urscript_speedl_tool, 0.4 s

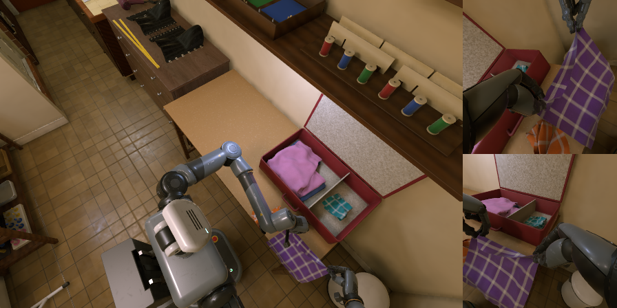R 422 1058 11, -35 86 37, 72 0 70, 0, tips 18 42 124, 24 52 125, 6 42 122, -14 43 56. L 295 1081 174, -8 100 -3, -99 -8 -12, 0, tips 17 -41 123, 25 -58 123, 6 -49 125, -14 -43 56. Base. Camera 1218, 0 88 47, 100 0 0

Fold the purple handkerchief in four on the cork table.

speedl(in_tool([-0.024, 0.057, 0.028, -0.05, -0.01, -0.01]), a=5) # right
rq_move(255) # right
set_thumb([0.000, 0.000, 0.000]) # right
set_index([0.000, 0.000, 0.000]) # right
set_middle([0.000, 0.000, 0.000]) # right
set_ring([0.000, 0.000, 0.000]) # right
speedl(in_tool([-0.031, -0.053, 0.032, 0.04, -0.02, 0.00]), a=5) # left
rq_move(255) # left
set_thumb([0.000, 0.000, 0.000]) # left
set_index([0.000, 0.000, 0.000]) # left
set_middle([0.000, 0.000, 0.000]) # left
set_ring([0.000, 0.000, 0.000]) # left
set_base([0.000, 0.000, 0.000])
